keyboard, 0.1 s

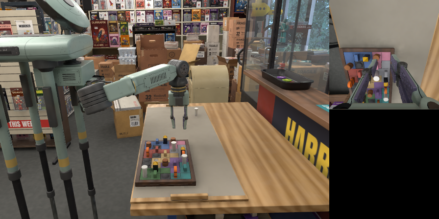R 55 433 1013, 2 100 0, 100 -2 0, 34. Base. Camera 550, -1 34 94, 100 2 0

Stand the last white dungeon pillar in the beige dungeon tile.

> d10 w28
